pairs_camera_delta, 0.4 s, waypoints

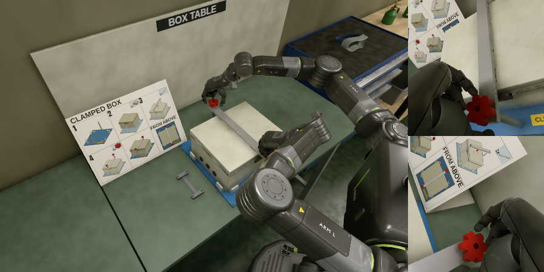R 40 -144 1125, -1 66 75, -97 -19 16, 35, tips 15 12 124, 15 81 126, 6 44 74, -10 40 66, -21 39 60. L 237 62 946, -1 66 75, 83 43 -36, 35, tips 15 -12 124, 15 -81 125, 6 -43 74, -10 -40 66, -21 -39 60. Base. Camera 943, 1 -66 -75

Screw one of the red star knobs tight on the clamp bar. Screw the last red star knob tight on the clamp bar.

R: position x=+9 y=+3 z=-5 rotation rx=-0.1 ry=+0.0 rz=+0.2 thumb thumb_x=+0 thumb_y=-1 thumb_z=+0 index index_x=+0 index_y=-1 index_z=+0 middle middle_x=+0 middle_y=+0 middle_z=+0 ring ring_x=+0 ring_y=+0 ring_z=+0 little little_x=+0 little_y=+0 little_z=+0 | L: position x=+6 y=+4 z=-7 rotation rx=-0.2 ry=+0.1 rz=+0.3 grip=+1 thumb thumb_x=+0 thumb_y=+0 thumb_z=+0 index index_x=+0 index_y=+0 index_z=+0 middle middle_x=+0 middle_y=+0 middle_z=+0 little little_x=+0 little_y=+0 little_z=+0 | base forward=+0 left=+0 turn_left=+0.0
